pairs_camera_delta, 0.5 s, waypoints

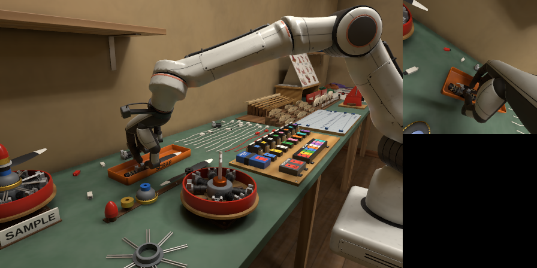R -168 94 764, 3 94 33, -66 -23 72, 13, tips 24 42 155, 25 90 157, 9 63 96, -15 59 84, -31 58 76. Base. Camera 334, 1 -96 -29

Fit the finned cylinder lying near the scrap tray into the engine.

position x=+0 y=-21 z=-6 grip=+1 index index_x=+0 index_y=+1 index_z=+0 middle middle_x=-1 middle_y=-1 middle_z=+9 ring ring_x=+0 ring_y=+0 ring_z=+8 little little_x=+0 little_y=+0 little_z=+5
